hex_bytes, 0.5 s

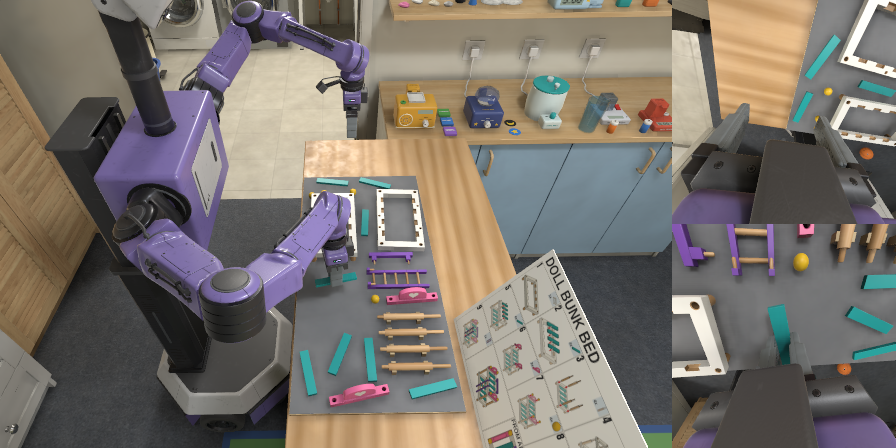R -11 850 629, 3 100 -9, 20 -9 -97, 19. L 38 736 1122, 0 100 0, 1 0 -100, 94. Base. Camera 926, -1 72 69, 100 1 0

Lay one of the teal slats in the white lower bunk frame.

8BF31F6AD6D57F6993FED800800800800800800000800800800
